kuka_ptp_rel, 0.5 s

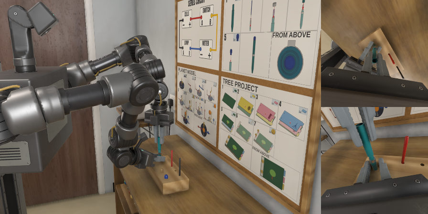R joints 103 -23 -143 111 -16 -75 -16, 483 144 60, 74 58 -34, 62 -78 0, 24. L joints 114 20 -113 111 -68 16 59, 483 145 137, 0 0 -100, 85 -52 0, 13. Torso joints 671. Camera 424 -907 540, 6 97 -24, 100 -7 -1

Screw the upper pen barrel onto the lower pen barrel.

R: PTP_REL {A1 0.03, A2 -0.06, A3 -0.11, A4 0.00, A5 0.08, A6 -0.02, A7 0.07}
L: PTP_REL {A1 -0.71, A2 -0.08, A3 -0.25, A4 -0.11, A5 0.21, A6 -0.75, A7 -0.07}
L: GRIP(0.0)
